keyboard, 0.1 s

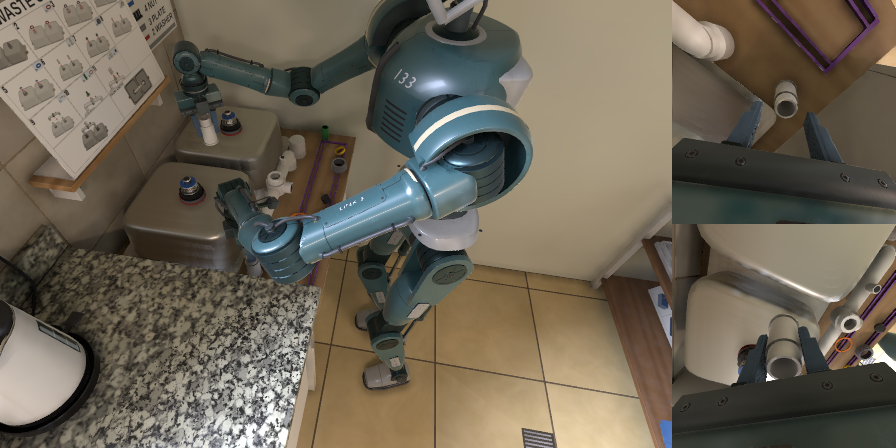R -346 663 895, 2 100 -1, 89 -1 45, 36. L -210 816 597, 1 100 2, 32 1 -95, 52. Base. Camera 927, 2 77 64, 100 -2 0

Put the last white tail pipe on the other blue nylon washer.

R> x13 L> f5 s1
